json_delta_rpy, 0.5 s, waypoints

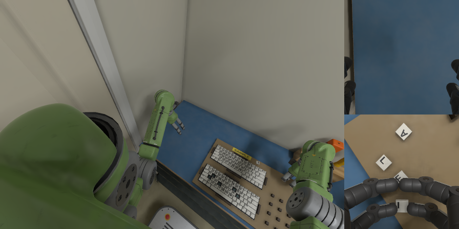R 611 -345 32, -11 -20 -97, -86 51 0, 0, tips 18 -11 128, 18 5 128, -18 14 131, -18 -14 131. L 489 332 134, 21 0 -98, 0 -100 0, 126, tips 18 74 147, 18 -74 147, -18 -74 147, -18 74 147. Base. Camera 97 45 787, 53 38 -75, 58 -81 0

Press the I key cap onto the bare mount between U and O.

{"right": {"position": {"x": -14.2, "y": 15.8, "z": 12.0}, "rotation": {"roll": 0.2, "pitch": -0.2, "yaw": 10.3}, "thumb": {"thumb_x": 0.0, "thumb_y": 3.5, "thumb_z": -1.5}, "index": {"index_x": 0.0, "index_y": -4.0, "index_z": -2.1}, "middle": {"middle_x": 0.0, "middle_y": -11.0, "middle_z": -6.0}, "ring": {"ring_x": 0.0, "ring_y": 12.0, "ring_z": -6.0}}, "left": {"position": {"x": 0.6, "y": -0.2, "z": -0.2}}, "base": {"forward": -0.1, "left": 0.0, "turn_left": 0.0}}
